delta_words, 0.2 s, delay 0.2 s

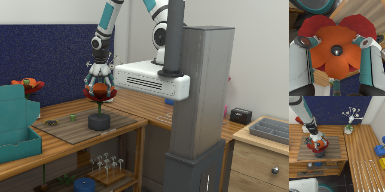R -201 434 1642, 0 99 14, -69 -10 72, 111, tips 0 -70 146, 59 -19 147, 36 49 147, -35 48 146, -57 -19 147. Camera 641, 2 26 96, 100 -6 0

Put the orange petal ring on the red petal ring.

R down 8 tipaway 0 open 4t500498500i502500500m501501500r499502500l498499500
